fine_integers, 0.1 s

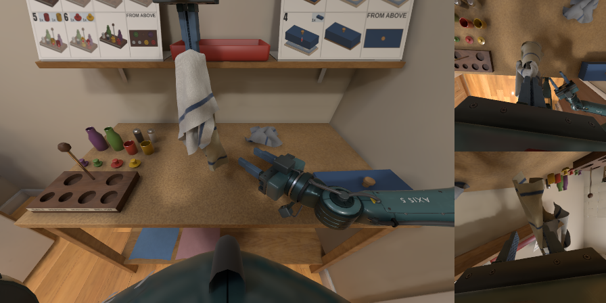R 410 -62 229, 75 66 -10, -66 75 -1, 50. L 503 75 458, 0 0 -100, -18 -98 0, 3. Base. Head 0 41. Camera 113 0 511, 75 0 -66, 0 -100 0
41021,-6241,22898,-6036,15900,5352,4974,50280,7498,45802,-31248,2863,74,307,0,0,0,14,7220

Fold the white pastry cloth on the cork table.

41500,-5619,23084,-5689,15897,5290,4974,51181,7300,45902,-31372,814,78,0,-12,12,3,11,7219
